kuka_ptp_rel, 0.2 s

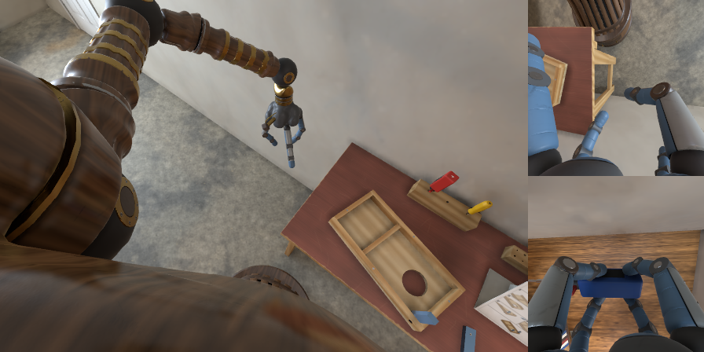R joints 80 66 -63 95 -25 -96 112, 560 -948 860, -4 -100 -4, -74 0 67, 52, tips 0 -36 176, 33 -4 175, -5 36 177, -39 2 178. L joints 37 84 -124 87 101 -57 -12, 643 183 288, -19 -14 -97, -54 84 -2, 49, tips 0 34 179, 146 0 158, 0 -35 178, -146 0 158. Torso joints 691. Base. Camera 96 22 1115, 41 18 -90, 41 -91 0

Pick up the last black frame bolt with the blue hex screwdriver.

R: PTP_REL {A1 0.04, A2 -0.07, A3 -0.11, A4 0.03, A5 -0.04, A6 -0.01, A7 0.09}
R: GRIP(37.0)
L: PTP_REL {A1 -0.01, A2 -0.13, A3 0.09, A4 -0.07, A5 -0.12, A6 -0.09, A7 0.03}
L: GRIP(49.6)
SET_torso({t1 -18.6})
